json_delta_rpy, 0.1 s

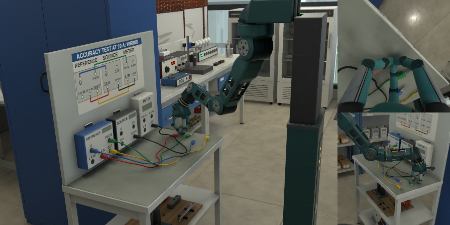R 521 -277 814, 1 0 -100, -99 -15 -1, 0, tips 0 -8 149, 5 3 149, -7 4 149. Base. Camera -275 1485 1535, 42 -86 -30, -90 -43 -5

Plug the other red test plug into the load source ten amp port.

{"arm": {"position": {"x": -0.9, "y": -2.1, "z": 0.1}, "thumb": {"thumb_x": 0.0, "thumb_y": 5.0, "thumb_z": -3.0}, "index": {"index_x": -6.9, "index_y": -3.9, "index_z": -3.8}, "middle": {"middle_x": 9.0, "middle_y": -5.0, "middle_z": -4.0}}}
